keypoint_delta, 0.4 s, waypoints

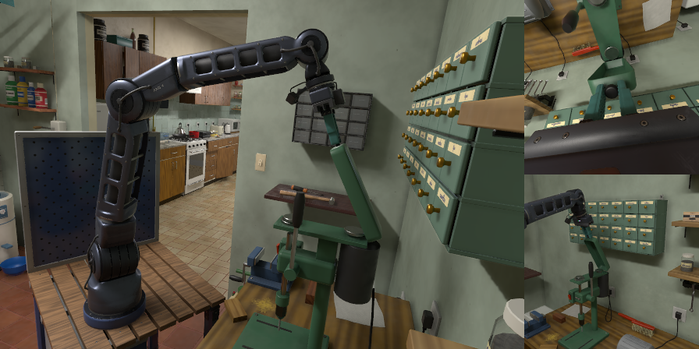R 188 70 759, 36 92 -15, 35 1 94, 21. Camera 1601, 2 23 97, 100 -9 0

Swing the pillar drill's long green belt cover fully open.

R560475476477513535462512495
